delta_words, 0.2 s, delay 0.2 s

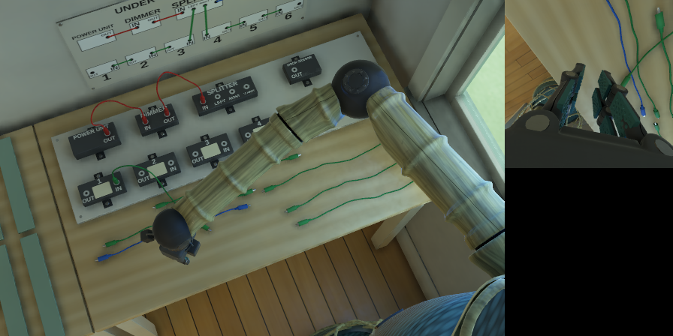R -167 1468 334, -2 100 2, 40 -1 92, 24. Camera 1571, 0 94 35, 100 0 0

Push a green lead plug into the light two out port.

R right 10 down 7 near 12 tipnear 1 cw 1 tipright 1
